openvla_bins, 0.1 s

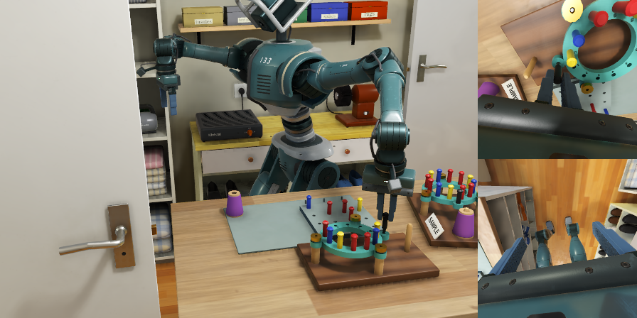R -247 -181 1700, 3 93 36, -40 -32 86, 110. L 350 133 1146, 8 88 47, -93 -11 36, 14. Base. Camera 673, -3 -93 -36

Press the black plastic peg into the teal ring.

128 128 128 128 128 128 255 128 131 129 128 128 128 0 128 128 128
